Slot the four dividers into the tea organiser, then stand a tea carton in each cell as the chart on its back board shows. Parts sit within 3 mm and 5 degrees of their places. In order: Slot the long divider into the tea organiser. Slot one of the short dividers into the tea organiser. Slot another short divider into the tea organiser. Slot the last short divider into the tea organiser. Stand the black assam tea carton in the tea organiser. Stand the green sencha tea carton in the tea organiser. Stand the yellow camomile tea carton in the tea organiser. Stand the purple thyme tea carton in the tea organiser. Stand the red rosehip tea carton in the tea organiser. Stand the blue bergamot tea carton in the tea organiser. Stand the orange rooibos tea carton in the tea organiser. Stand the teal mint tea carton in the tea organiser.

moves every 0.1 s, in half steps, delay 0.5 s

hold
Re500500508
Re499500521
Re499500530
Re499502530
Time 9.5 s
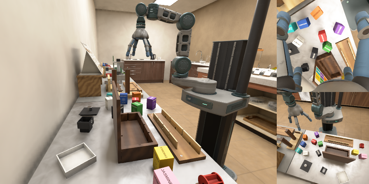C516 R502501484500600500552500414161t500407658i593500658m500593658r407500658e572451483

Re499502527
Re498504526
hold
Re498506520
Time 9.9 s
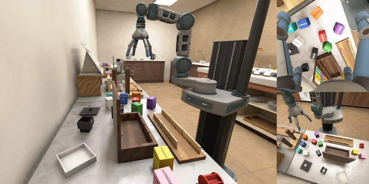C516 R502501484500600500551500414161t500407658i593500658m500593658r407500658e572451485

hold
R503502497499504501500t500508500i492500500m500492500r508500500e499506516
R507512479499518501500t500512500i488500500m500488500r512500500
R513520463499530504500t500511500i489500500m500489500r511500500
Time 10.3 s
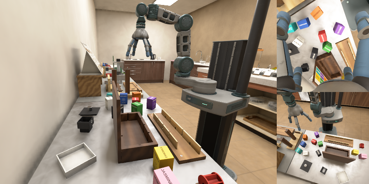C516 R502501484500600500552500414161t500407658i593500658m500593658r407500658e572451491

R516524454497536506500t500511499i490500499m500490499r510500499
R516526452497538506500t500511500i489500500m500489500r511500500
R516528452497538503500t500511500i489500500m500489500r511500500e516502501
R516528452497538503500t500512500i489500500m500489500r511500500e513504504
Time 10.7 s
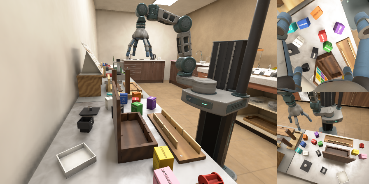C516 R502502483500600500549500413159t500411658i589500658m500589658r411500658e571452494

R517526453496538504500t500511500i489500500m500489500r511500500
R516526452497540506500t500511500i489500500m500489500r511500500
R513528452497540506500t500512500i489500500m500489500r511500500
R515528453496538504500t500512500i489500500m500489500r511500500
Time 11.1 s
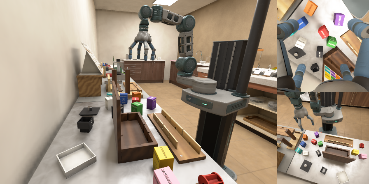C516 R505507473496600499524500403130t500426658i575500658m500575658r425500658e576452494

R517528453496538504500t500512500i489500500m500489500r511500500
R516528452493538504500t500512500i488500500m500488500r512500500
R515530450493538504500t500512500i488500500m500488500r512500500
R516530452493538504500t500513500i487500500m500487500r513500500
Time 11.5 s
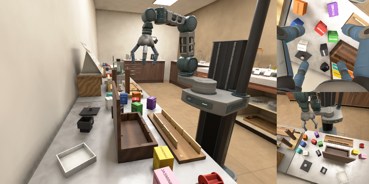C516 R508513463492600499495499400104t500440658i563500658m500563658r437500658e579452493

R516530452493538504500t500513500i487500500m500487500r513500500
R516530452492538506500t500513500i487500500m500487500r513500500
R515530453492538506500t500508500i487500500m500487500r513500500
R516530452492538506500t500506500i487500500m500487500r513500500
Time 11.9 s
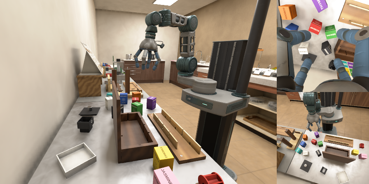C516 R511519453488599498468495406075t500456658i550500658m500550658r450500658e580452492

R515530450493540504500t500506498i492500497m500492497r508500497
R516530452492540506500t500502499i498500499m500497499r502500499
R515530450489538506500t500506497i490500496m500490496r510500496
R517532450486536506500t500512494i480500491m500480491r520500491e500508477
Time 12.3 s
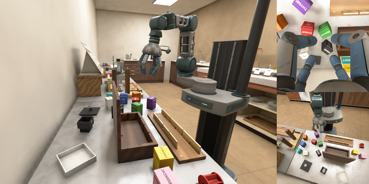C516 R514525444484599498446489417048t500470658i536500658m500536658r464500658e579452491

R516532449485536505500t500518491i472500485m500472485r528500485e501508476
R517530450485536505500t500496502i504500502m500504502r496500502
R516530449485536505500t500489506i513500507m500513507r487500507
R516532449485536505500
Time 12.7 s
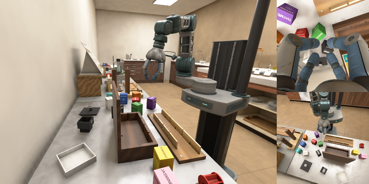C516 R517532432479598497423482439029t500477657i525500656m500525656r475500656e577452487

R516530449485536505500
R516532449485536505500e485502466
R516532446483536506500e484500465
R517532444482534505500e488504463
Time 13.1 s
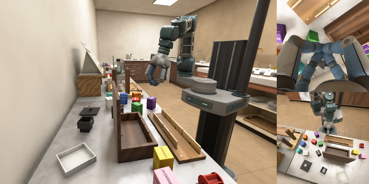C516 R521539421474596494411473464010t500484654i513500652m500513652r487500652e577453482

R519530446479534502500e491506463
R520532447476532502500e494506463
R519532446476532502500e492506459
R520532444476532502500
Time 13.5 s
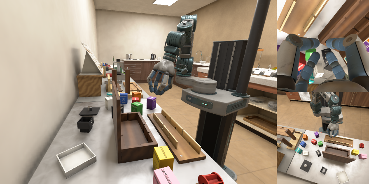C516 R524546410468594491406468492027t500477657i523500657m500523657r477500657e575455475

R519532443476532502500
R520532444476530502500e499512449
R517528450477528500500e499510452
R515524459482522499500e501510459
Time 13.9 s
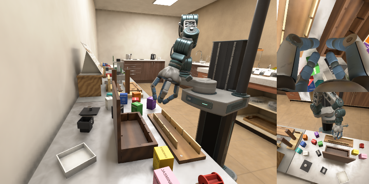C516 R527553399464592485408467520028t500477657i523500657m500523658r477500657e572456466

R509516476489514500500e501506473
R504508490494506500500e498502487
hold
hold
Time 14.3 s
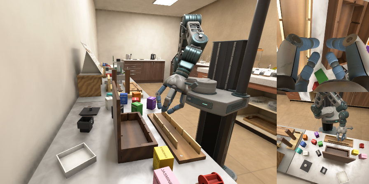C516 R531559386458588479416471546028t500477657i523500657m500523658r477500657e572458456

hold
hold
R496510510507500487500
R492522520515500473500
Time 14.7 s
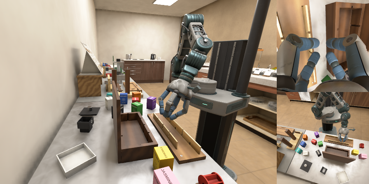C516 R533562382456587476420475555028t500477657i523500657m500523658r477500657e572460450

R491528524519500466500
R492528523520500464500
R492528523520500464500
R492526523519500466500
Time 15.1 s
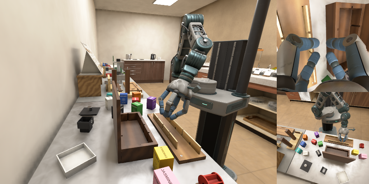C516 R533563382457587476420476555028t500477657i523500657m500523658r477500657e571459450

R493520519514500474500
R496514513510500481500
R497510509505500489500
R496506504504500493500
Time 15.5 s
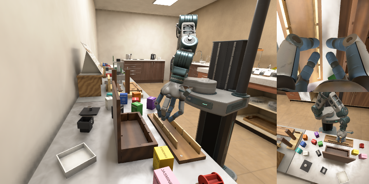C516 R532568387480597489416488553028t500477657i523500657m500523658r477500657e564461448

hold
R501502501
hold
R500500500
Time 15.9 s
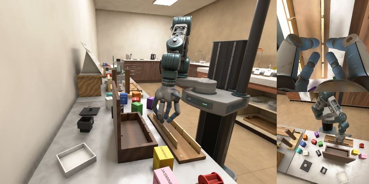C516 R531573391497600499415498552028t500477657i523500657m500523658r477500657e557464445

R499502499
R500518500499500499500
R500534500
R500538500
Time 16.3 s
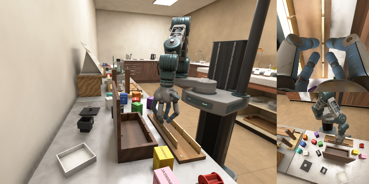C516 R531573392499600500415499552028t500477657i523500657m500523658r477500657e555465444

R500532500
R500518500500500500500
hold
R500500500
Rt500505500i495500500m500495500r505500500
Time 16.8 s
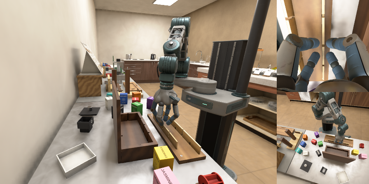C516 R531577392500600500415500552028t500477657i523500657m500523658r477500657e554466443

hold
Rt500505500i495500500m500495500r505500500
Rt500505500i495500500m500495500r505500500
Rt500505500i495500500m500495500r505500500
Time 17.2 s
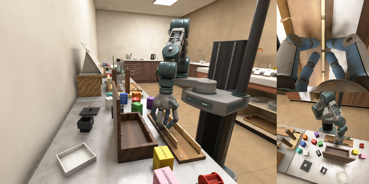C516 R531581391500600500415500552028t500477657i523500657m500523658r477500657e553468440

Rt500505500i495500500m500495500r505500500
Rt500501500i499500500r505500500
Rt500503498i495500497m500495497r505500497
Rt500508495i488500493m500488493r511500493
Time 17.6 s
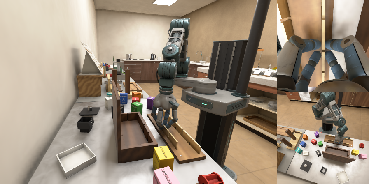C516 R531581392500600500415500552018t500482658i518500657m500518658r482500657e553468441

Rt500512493i482500489m500482489r517500489
Rm500482490
hold
Ri484500491
hold
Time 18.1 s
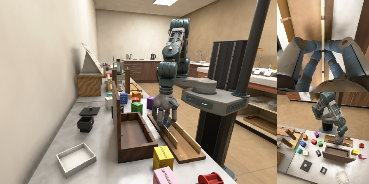C516 R531581392500600500415500552010t500486657i515500657m500515658r486500658e553468441

hold
R500476500
R494450500
R474432498
R449432493
R426440487
R413454483500500500500
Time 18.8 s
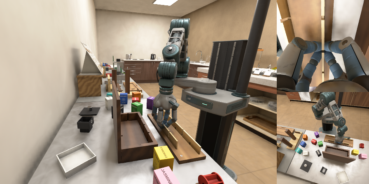C516 R531581392500600500415500552007t500487656i513500656m500513657r487500656e553468441

R408472475
R406488468499500501500e453534468
R412504468
R422514475
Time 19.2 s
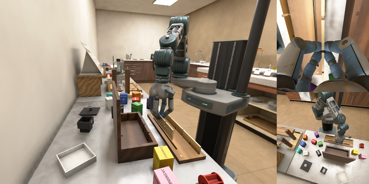C516 R524567391500600499415500552007t500487656i513500656m500513657r487500656e553464445

R447518483
R473516491
R491510497
R497506500
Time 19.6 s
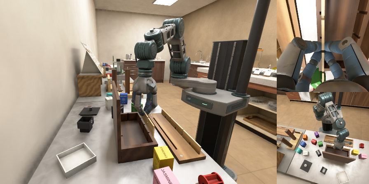C516 R504562385500600499415500552007t500487656i513500656m500513657r487500656e545468441

hold
hold
hold
R500506503
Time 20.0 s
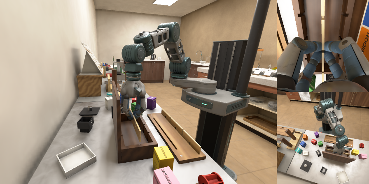C516 R495565382500600499415500552007t500487656i513500656m500513657r487500656e537474435

R500512503
R500514503
R501512501501498501500
R501510501
R501508499500500500500
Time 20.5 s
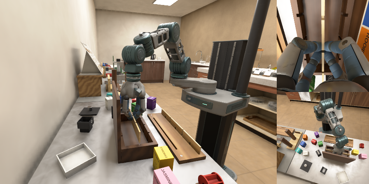C516 R495566382499600499415500552007t500487656i513500656m500513657r487500656e537474435

R499506499
R499502499
hold
hold
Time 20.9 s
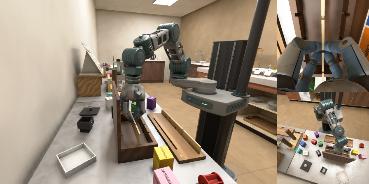C516 R495569383499600499414500552007t500487656i513500656m500513657r487500656e537475435

R500514500
R500528500
R501532501
R501528501
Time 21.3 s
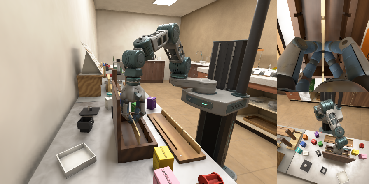C516 R495570382499600499414500552007t500487656i513500656m500513657r487500656e537475434

R500526500
R499524501
R500516500
hold
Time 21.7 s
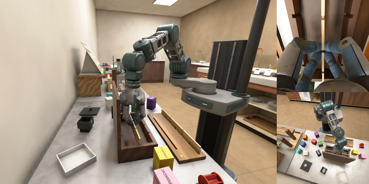C516 R495574382499600499414500552007t500487656i513500656m500513657r487500656e536476433

R500500500
hold
Rt500507497i488500494m501487493r512500494
Rt500502499i496500498m500495498r504500498
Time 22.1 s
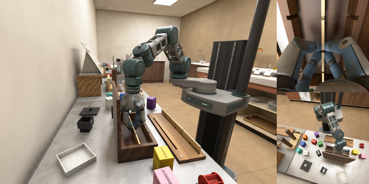C516 R495579382499600499414500552007t500487656i513500656m500513657r487500656e535478432

Rt500499500i501500500m500501500r499500500
R500500500t500497500i503500500m500503500r497500500
Rt500495500i505500500m500505500r495500500
Rt500492500i508500500m500508500r492500500
Rt500493500i507500500m500507500r492500500
Ri504500500m500504500r496500500
Rt500499501i501500501r499500501
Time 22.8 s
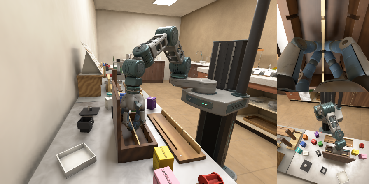C516 R495579382499600499414500552010t500486657i515500657m500515657r486500657e535479432

hold
R500494500
R501472499
R508450497
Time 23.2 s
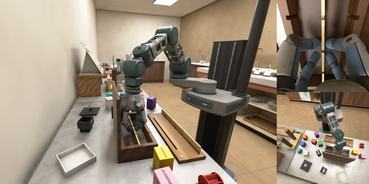C516 R495579382499600499414500552024t500478657i521500657m500521657r479500657e535479432

R538448486e529474511
R569460475t500499500i501500500m500501500r499500500e540478505
R591478463
R602494457
R609504455
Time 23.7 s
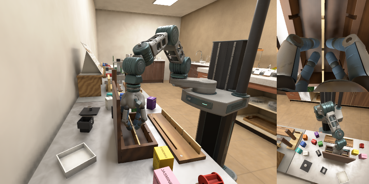C516 R495575382499600499414500552026t500477658i523500658m500523657r478500658e535478432

R611506457
R611506459
R608506460501500499500
R610506464
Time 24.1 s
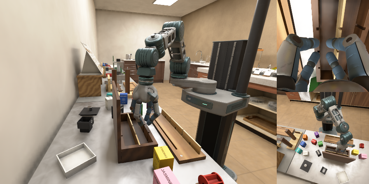C516 R510568376499600499414499552028t500477658i523500658m500523657r477500658e543472433

R607506467
R590506473
R568506482500500497500e525506488
R539506491
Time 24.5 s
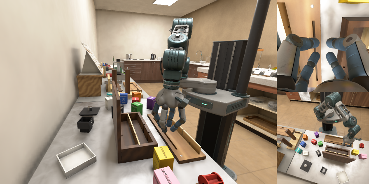C516 R533570367499600499414499552028t500476658i523500658m500524657r477500658e553470428

R514502497
R504502498
hold
hold
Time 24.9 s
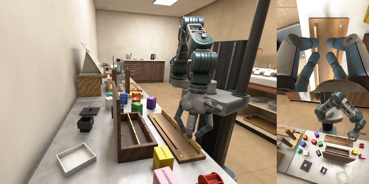C516 R554571361499600500414499552028t500476658i523500658m500524657r477500658e561469423

hold
R497520497
R497540494
R498546496
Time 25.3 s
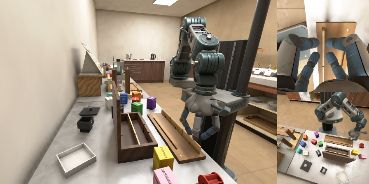C516 R557572360500600500414500552028t500476658i524500658m500524657r477500658e563470422

R499536499
R499520501
hold
hold
Rt500506500i494500500m500496500r506500500
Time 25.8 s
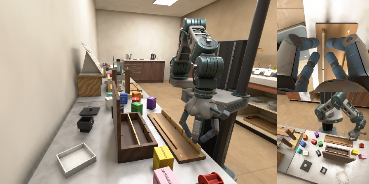C516 R557576359500600500414500552028t500476658i524500658m500524657r477500658e563472420

hold
Rt500506500i494500500m500496500r506500500
Rt500506500i494500500m500495501r506500500
Rt500506500i494500500m500495501r506500500
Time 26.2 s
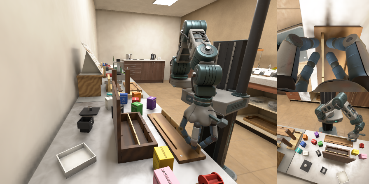C516 R557581359500600500414500552028t500476658i524500658m500524657r477500658e562474418

Rt500506500i494500500m500495500r506500500
Rt500500499i499500499m500494499r501500499
Rt500504498i494500497m500494497r506500497
Rt500509495i487500493m500488494r513500493
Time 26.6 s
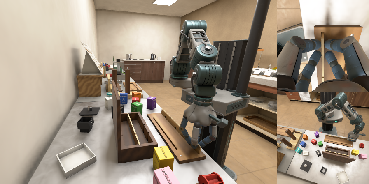C516 R557581359500600500414500552018t500483658i518500658m500520657r483500658e562474418

Rt500513493i480500489m500483490r519500489
Rt500513493i480500489m500482490r519500489
hold
hold
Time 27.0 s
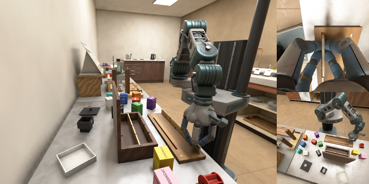C516 R557580359500600500414500552011t500486659i515500659m500516658r486500659e562474418

R500476500500498500500
R497454500500492500500
R490448502500480500500
R480454503500468500500
R470462505501462501500
R463468506501460501500
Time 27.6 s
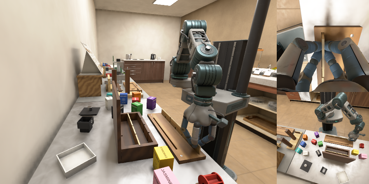C516 R557581359500600500414500552007t500488657i514500658m500514657r488500657e562474418

R458474507500460500500
R453478508500460500500
R451482508500460500500
R452484507499460501500
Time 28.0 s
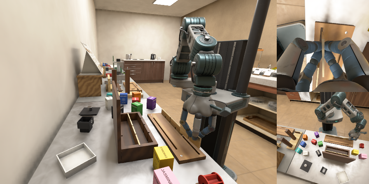C516 R555571359500600499408500540007t500488657i514500658m500514657r488500657e562470422

R452486507499462501500
R451488508500462500500e480508509
R449490507500460500500
R448492508500460500500
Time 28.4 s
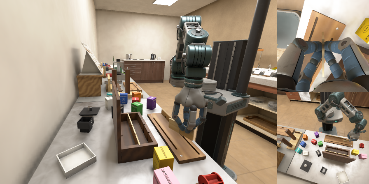C516 R547566361500600500401500515007t500488657i514500658m500514657r488500657e559468425

R451494508500460503500
R449496507500462503500
R449498507500462500500
R451500508500460500500
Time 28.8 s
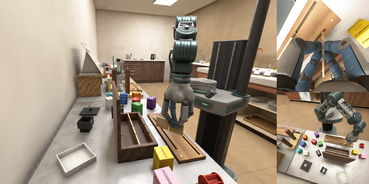C516 R536562362500600499402500482007t500488657i514500658m500514657r488500657e555468427

R451504508499460501500i481499489r518499490
R451506508499460501500
R449508510500460500500i481499489r518499490
R452512509500462500500i481499489r518499490
